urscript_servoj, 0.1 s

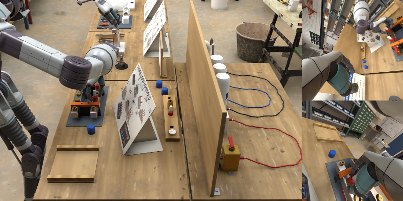R joints 88 28 -102 106 99 -102 -136, 464 -74 103, -1 2 -100, -80 -60 0, 37, tips 21 29 153, 30 87 154, 6 87 154. L joints 84 94 -76 132 76 -35 -19, 547 367 340, 45 13 -89, -54 83 -15, 36, tips 21 -30 153, 30 -86 154, 6 -86 154. Torso joints 543. Base. Camera 731 -1712 1185, 2 83 -56, 100 -2 1
servoj([1.5440, 0.4967, -1.7716, 1.8565, 1.7222, -1.7882, -2.3763]) # right
rq_move(176) # right
set_thumb([0.021, 0.029, 0.153]) # right
set_index([0.030, 0.087, 0.154]) # right
set_middle([0.006, 0.087, 0.154]) # right
servoj([1.4735, 1.6321, -1.3288, 2.3012, 1.3279, -0.6109, -0.3341]) # left
rq_move(178) # left
set_thumb([0.021, -0.030, 0.153]) # left
set_index([0.030, -0.086, 0.154]) # left
set_middle([0.006, -0.086, 0.154]) # left
set_torso([0.543])
set_base([0.000, 0.000, 0.0000])

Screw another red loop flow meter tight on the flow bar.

servoj([1.5683, 0.4590, -1.8188, 1.8852, 1.6459, -1.8415, -2.5246]) # right
set_index([0.030, 0.086, 0.154]) # right
servoj([1.4720, 1.6297, -1.3304, 2.3011, 1.3243, -0.6107, -0.3311]) # left
set_middle([0.006, -0.087, 0.154]) # left
set_base([0.000, 0.000, 0.0001])
